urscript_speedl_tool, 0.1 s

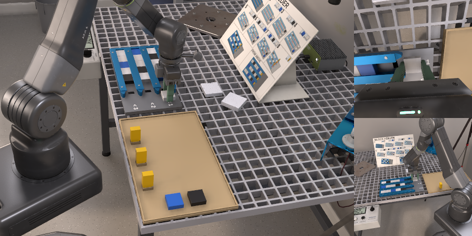R 27 879 1196, 0 100 0, 24 0 -97, 39. Camera 1771, 4 63 77, 100 -6 0

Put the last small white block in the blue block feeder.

speedl(in_tool([0.000, 0.000, 0.000, 0.00, 0.00, 0.00]), a=5)
rq_move(135)
